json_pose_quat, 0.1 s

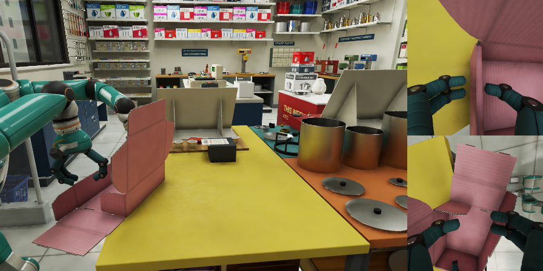R 460 -136 932, 13 5 -99, -98 12 -13, 48, tips 0 -33 129, 12 32 131, -12 32 130. L 599 101 869, 35 -33 -88, -44 -88 16, 29, tips 0 24 129, 12 -23 131, -12 -22 131. Base. Camera 713 -809 1254, 9 95 -29, 100 -10 0
{"right": {"position": [0.460, -0.136, 0.932], "rotation": [0.068, -0.663, 0.745, -0.024], "gripper": 0.048, "thumb": [0.000, -0.033, 0.129], "index": [0.012, 0.032, 0.131], "middle": [-0.012, 0.032, 0.130]}, "left": {"position": [0.599, 0.101, 0.869], "rotation": [0.131, 0.947, -0.201, 0.213], "gripper": 0.029, "thumb": [0.000, 0.024, 0.129], "index": [0.012, -0.023, 0.131], "middle": [-0.012, -0.022, 0.131]}, "base": [0.000, 0.000, 0.000]}

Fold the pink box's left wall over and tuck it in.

{"right": {"position": [0.440, -0.172, 0.930], "rotation": [0.067, -0.696, 0.713, -0.051], "thumb": [0.000, -0.034, 0.129], "index": [0.012, 0.032, 0.130]}, "left": {"position": [0.595, 0.108, 0.859], "rotation": [0.051, 0.968, -0.180, 0.168], "thumb": [0.000, 0.024, 0.130], "index": [0.012, -0.022, 0.131]}}
